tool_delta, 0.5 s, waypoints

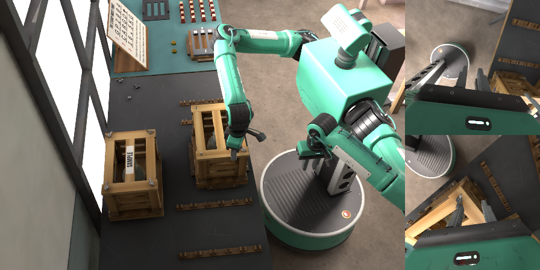R 105 1258 941, 0 100 0, -34 0 -94, 44. L 352 1202 836, -1 100 0, -100 -1 -10, 24. Base. Camera 1472, -1 77 63, 100 2 0

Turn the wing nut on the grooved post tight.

R533485500500500500501 L500500500500500500500 B500500500
